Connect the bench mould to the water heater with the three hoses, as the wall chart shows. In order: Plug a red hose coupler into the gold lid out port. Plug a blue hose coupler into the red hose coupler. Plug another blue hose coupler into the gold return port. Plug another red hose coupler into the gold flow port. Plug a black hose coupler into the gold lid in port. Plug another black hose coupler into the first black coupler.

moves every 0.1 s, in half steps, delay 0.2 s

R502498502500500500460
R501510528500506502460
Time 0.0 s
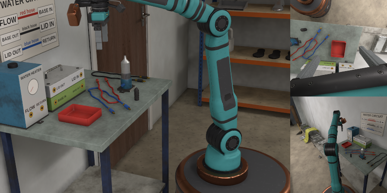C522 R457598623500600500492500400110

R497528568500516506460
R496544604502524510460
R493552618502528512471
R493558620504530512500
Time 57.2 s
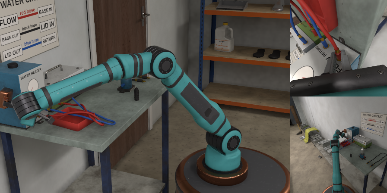C522 R384668618483554583476579444014

hold
R504496502500500500500 B500500500
hold
hold
hold
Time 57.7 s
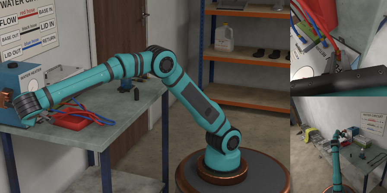C522 R384668618482554582476579443014

R502496502
hold
hold
hold
R502496502500500500514
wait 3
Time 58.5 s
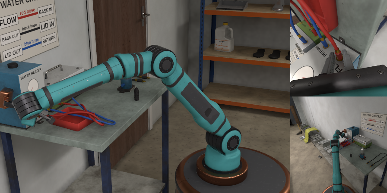C522 R384668618483554583476579444028

R506494494
R515482475500502502500
R528472453498504502500
R542470444486510501497
R552476448474516503500
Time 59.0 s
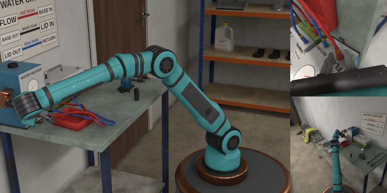C522 R385667615483554583476579444028

R558482460464520503500
R561488472460520502500
R561492480460518500500
R563494484458518500500
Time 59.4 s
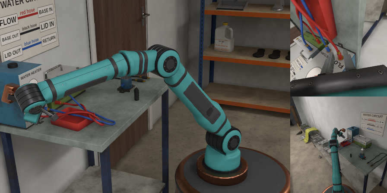C522 R394663606489566575469569435025

R561494486458518500500
R563494488458516500500
R560494490458514500500
R562494492458514500500
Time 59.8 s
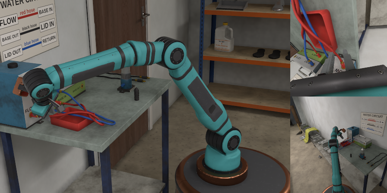C522 R406663603497584554460549422025

R560494496458514500500
R560494500456512500500
R558494506456510500500
R554496512456510500500
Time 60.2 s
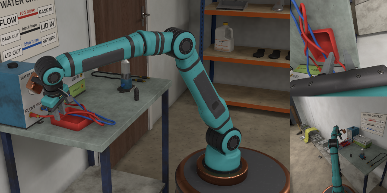C522 R415663602500594535454531417025

R543510518456508500500
R529520519460508502500
R517518515472504501500
hold
